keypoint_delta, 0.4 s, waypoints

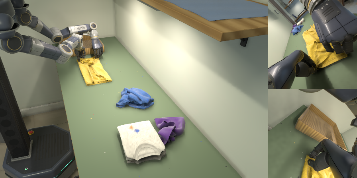R -428 761 1547, 0 100 -2, -19 2 98, 1, tips 15 31 124, 21 46 124, 4 48 125, -12 47 122, -28 49 109. L -298 761 1602, 1 100 -3, -38 3 93, 0, tips 15 -41 126, 21 -55 126, 4 -53 127, -12 -47 122, -28 -49 109. Base. Camera 1563, 1 56 83, 100 -1 0

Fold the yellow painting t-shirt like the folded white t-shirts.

R505467484498501515499499506t502518494i499492497m501494497r500500500l500500500 L506467483498501504498501504t502477492i499512495m501509496r500500500l500500500 B500500500
